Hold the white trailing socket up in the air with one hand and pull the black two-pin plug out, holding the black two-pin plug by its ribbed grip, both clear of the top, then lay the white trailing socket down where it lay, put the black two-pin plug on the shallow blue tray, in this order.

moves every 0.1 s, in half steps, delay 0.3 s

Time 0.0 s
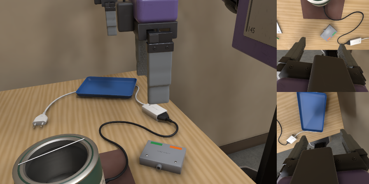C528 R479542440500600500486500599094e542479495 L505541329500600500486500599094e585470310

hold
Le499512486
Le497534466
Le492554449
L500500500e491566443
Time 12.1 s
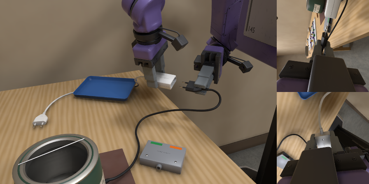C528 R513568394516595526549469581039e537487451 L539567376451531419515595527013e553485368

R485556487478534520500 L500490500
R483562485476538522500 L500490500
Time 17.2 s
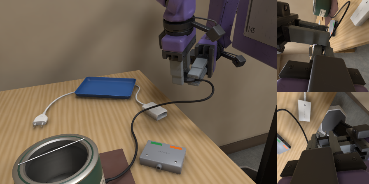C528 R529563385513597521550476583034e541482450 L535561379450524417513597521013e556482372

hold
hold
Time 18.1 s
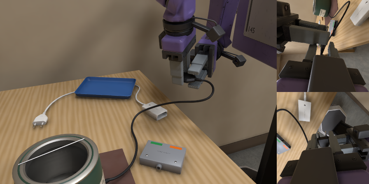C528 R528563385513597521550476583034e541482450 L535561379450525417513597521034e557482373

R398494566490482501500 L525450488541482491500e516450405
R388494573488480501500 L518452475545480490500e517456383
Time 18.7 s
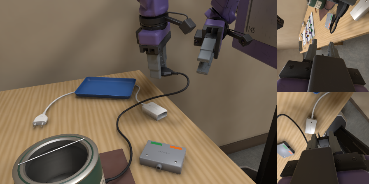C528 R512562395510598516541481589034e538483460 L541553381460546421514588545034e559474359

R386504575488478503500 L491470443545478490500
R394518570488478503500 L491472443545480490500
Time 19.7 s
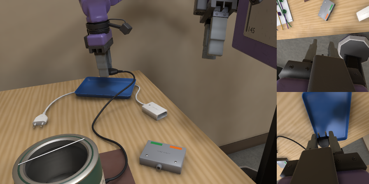C528 R474572419506600502515497599034e530497474 L539540361486590458504543590034e574484305

hold
hold
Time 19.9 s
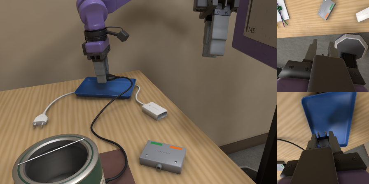C528 R472577420506600500511499599034e528500475 L538539359489592463501537593034e576486301

hold
R500500500
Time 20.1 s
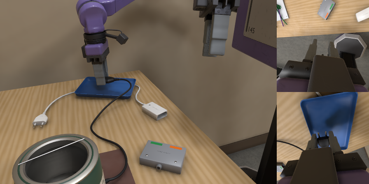C528 R471579421506600499511500599034e528501475 L538539358490593464501536593034e577487301

R500502500
R498510500
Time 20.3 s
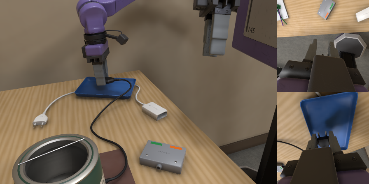C528 R471579421505600499511500599034e528501475 L538539358490593465501536593034e577487300

R498522498
R496532498
R496540498
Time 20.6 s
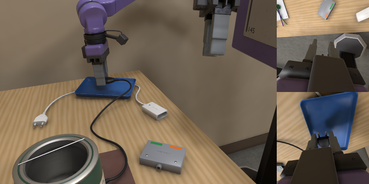C528 R471579421505600499511500599034e528501475 L538539358490593465501536593034e577487301

R498536500
R498528500
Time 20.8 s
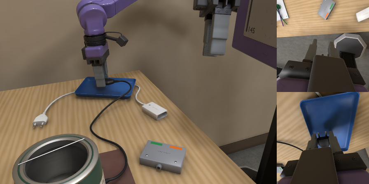C528 R471581421505600499511500599034e528502475 L538539358490593465501536593034e577487301

R500518500
hold
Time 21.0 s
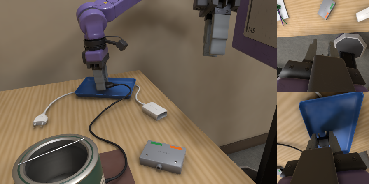C528 R471584420506600499511500599034e527504474 L538539358490593465501536593034e577487301

hold
hold
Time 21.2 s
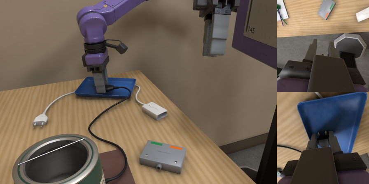C528 R470587420506600499511500599034e527505474 L538539358490593465501536593034e577487301

hold
R500500500500502500510
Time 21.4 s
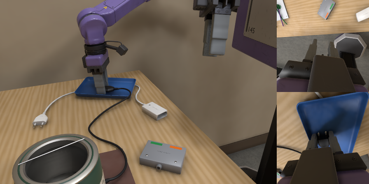C528 R470587420505600499511500599034e527506474 L538539358490593465501536593034e577487301

hold
hold
R500500500500500500500
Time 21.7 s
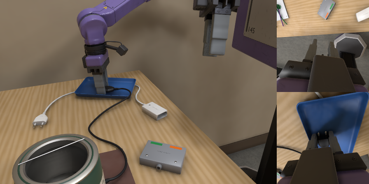C528 R470587420505600499511500599034e527506474 L538539358490593465501536593034e577487301

R500494500
R500488500
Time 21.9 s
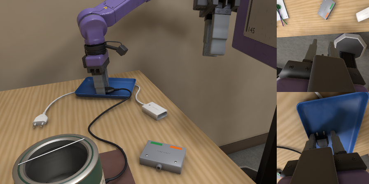C528 R470587420505600499511500599044e527506474 L538539358490593465501536593034e577487301

R502472502
R504456506
R509438517
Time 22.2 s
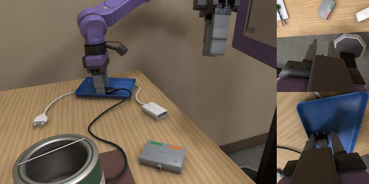C528 R470587420505600499512500599044e527506474 L538539358490593465501536593034e577487301

R516422531e519442538
R522408546
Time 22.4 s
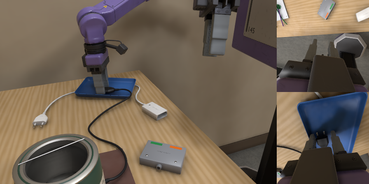C528 R470586420505600499511500599044e527505474 L538539358490593465501536593034e577487301

R528402556
R528410554
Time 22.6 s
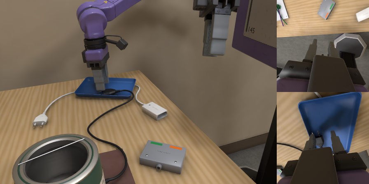C528 R471582421505600499511500599044e528503475 L538539358490593465501536593034e577487301

R525426544
R518448530
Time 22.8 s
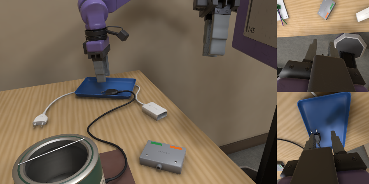C528 R472575424505600499511500599044e529498479 L538539358490593465501536593034e577486301

R511470517
hold
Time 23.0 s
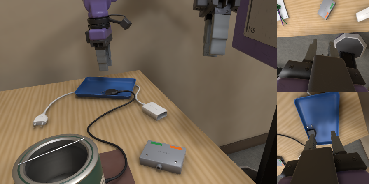C528 R474568429505600499511500599044e532492484 L538539358490593465501536593034e577486301

hold
hold
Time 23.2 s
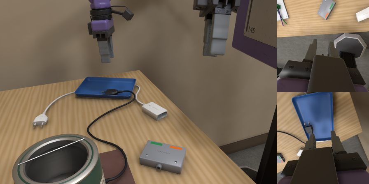C528 R476563432505600499511500599044e534489487 L538539358490593465501536593034e577486301

hold
R500500500
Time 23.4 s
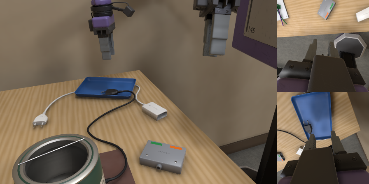C528 R476561432505600499511500599044e534488488 L538539358490593465501536593034e577486301

hold
hold
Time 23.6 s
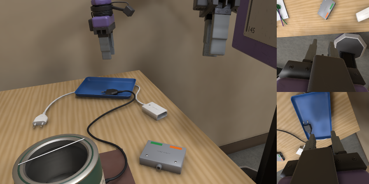C528 R476561433505600499511500599044e534488488 L538539358490593465501536593034e577486301

hold
hold
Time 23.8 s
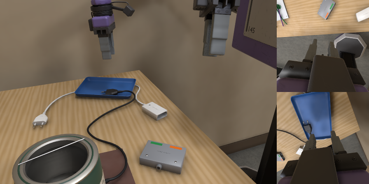C528 R476561433505600499511500599044e534488488 L538539358490593464501536593034e577486301

hold
hold
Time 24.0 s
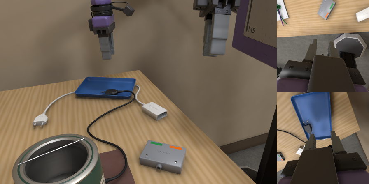C528 R476561433505600499511500599044e534488488 L538539358490593465501536593034e577486301

hold
hold
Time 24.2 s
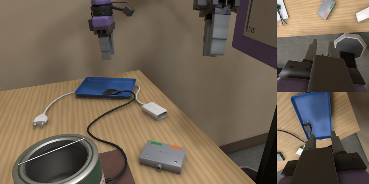C528 R476561433505600499511500599044e534488488 L538539358490593465501536593034e577486301

done
